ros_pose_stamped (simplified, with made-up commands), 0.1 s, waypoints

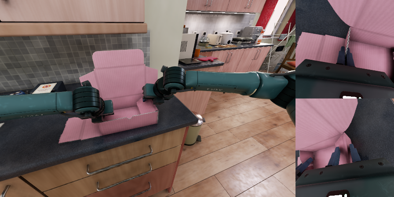R 541 -105 66, 65 23 -73, 9 -97 -23, 31. L 521 106 28, 64 7 -76, 8 -100 -3, 3. Base. Camera 115 -17 355, 82 -16 -55, -19 -98 0
right_pose: {position: {x: 0.5406, y: -0.1053, z: 0.0659}, orientation: {x: -0.929, y: 0.001, z: -0.347, w: 0.126}}
right_gripper: {position: 0.0308}
left_pose: {position: {x: 0.5207, y: 0.1063, z: 0.0283}, orientation: {x: -0.939, y: -0.034, z: -0.342, w: 0.026}}
left_gripper: {position: 0.0027}
base: {forward: 0.0000, left: 0.0000, turn_left: 0.000}

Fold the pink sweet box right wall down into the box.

right_pose: {position: {x: 0.5416, y: -0.1082, z: 0.0390}, orientation: {x: -0.937, y: -0.050, z: -0.345, w: -0.020}}
right_gripper: {position: 0.0338}
left_pose: {position: {x: 0.5218, y: 0.1057, z: 0.0215}, orientation: {x: -0.940, y: -0.027, z: -0.339, w: 0.032}}
left_gripper: {position: 0.0005}
base: {forward: 0.0001, left: -0.0002, turn_left: -0.001}
